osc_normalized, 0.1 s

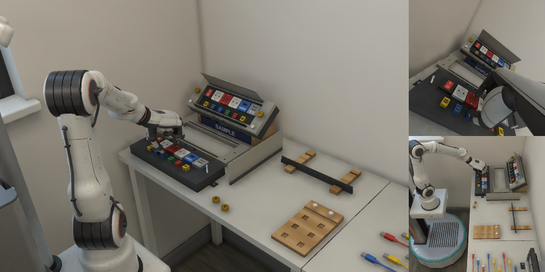R 512 275 74, 12 1 -99, 99 -6 12, 21, tips 19 37 175, 21 98 178, 9 61 105, -14 57 94, -31 56 84. Base. Camera -303 -835 929, 57 64 -52, 71 -70 -8

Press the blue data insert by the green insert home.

[0.007, 0.002, 0.062, 0.000, 0.000, 0.000, 0.37, 0.004, -0.052, 0.000, 0.000, 0.034, 0.000, 0.000, 0.000, 0.000, 0.000, 0.000, 0.000, 0.000, 0.000, 0.000, 0.000, 0.000, 0.000]
